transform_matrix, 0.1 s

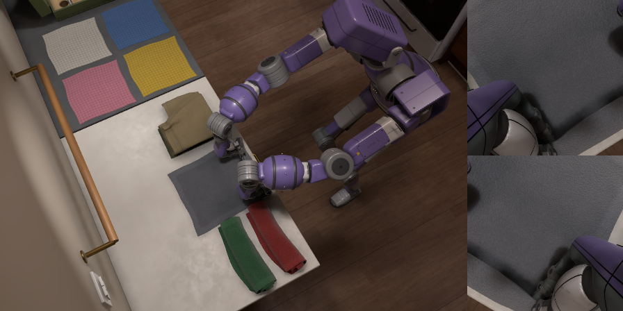R 587 -64 833, -69 4 -72, 72 0 -69, 0, tips 16 37 125, 22 50 126, 2 48 125, -12 47 122. L 586 95 833, -69 -3 -72, -72 0 69, 0, tips 14 -38 125, 20 -53 126, 4 -51 125, -13 -47 121. Base. Camera 958 632 2415, -20 -39 -90, -89 46 0
right matrix: 0.027 0.722 -0.691 0.587 0.999 -0.003 0.036 -0.064 0.024 -0.692 -0.722 0.833; gripper: 0.000; thumb: 0.016 0.037 0.125; index: 0.022 0.050 0.126; middle: 0.002 0.048 0.125; ring: -0.012 0.047 0.122
left matrix: 0.021 -0.724 -0.689 0.586 -0.999 0.003 -0.033 0.095 0.026 0.690 -0.724 0.833; gripper: 0.000; thumb: 0.014 -0.038 0.125; index: 0.020 -0.053 0.126; middle: 0.004 -0.051 0.125; ring: -0.013 -0.047 0.121
base: 0.000 0.000 0.000

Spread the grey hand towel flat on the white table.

right matrix: 0.023 0.805 -0.593 0.589 0.999 -0.002 0.036 -0.064 0.028 -0.593 -0.804 0.834; thumb: 0.016 0.036 0.123; index: 0.021 0.060 0.126; middle: 0.003 0.063 0.126; ring: -0.015 0.066 0.124
left matrix: 0.017 -0.807 -0.591 0.588 -0.999 0.002 -0.032 0.095 0.028 0.591 -0.806 0.834; thumb: 0.015 -0.035 0.123; index: 0.021 -0.063 0.126; middle: 0.004 -0.065 0.125; ring: -0.014 -0.065 0.123
